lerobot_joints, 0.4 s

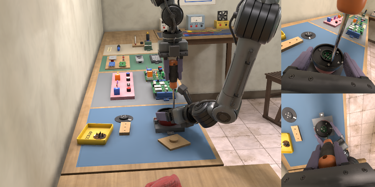R joints 66 0 -105 86 -74 -22 86, 332 55 203, -2 0 -100, -100 0 2, 33. L joints 28 25 -116 58 43 21 -124, 343 37 57, 43 -85 -31, -89 -45 0, 81. Torso joints 669. Base. Camera 505 1181 544, -5 -94 -33, -100 6 -4
{"right_j1.pos": 66.5, "right_j2.pos": 0.1, "right_j3.pos": -104.8, "right_j4.pos": 86.3, "right_j5.pos": -74.0, "right_j6.pos": -21.6, "right_j7.pos": 86.2, "right_grip.pos": 35, "left_j1.pos": 27.7, "left_j2.pos": 25.4, "left_j3.pos": -115.9, "left_j4.pos": 57.8, "left_j5.pos": 42.5, "left_j6.pos": 20.7, "left_j7.pos": -123.9, "left_grip.pos": 86, "t1.pos": 669.4, "forward.pos": 0.0, "left.pos": 0.0, "turn_left.pos": 0.0}

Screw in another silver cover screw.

{"right_j1.pos": 67.5, "right_j2.pos": 0.0, "right_j3.pos": -105.8, "right_j4.pos": 86.5, "right_j5.pos": -73.0, "right_j6.pos": -20.5, "right_j7.pos": 93.2, "right_grip.pos": 21, "left_j1.pos": 27.8, "left_j2.pos": 25.5, "left_j3.pos": -115.9, "left_j4.pos": 58.1, "left_j5.pos": 42.6, "left_j6.pos": 20.6, "left_j7.pos": -123.9, "left_grip.pos": 76, "t1.pos": 668.4, "forward.pos": 0.0, "left.pos": 0.0, "turn_left.pos": 0.0}
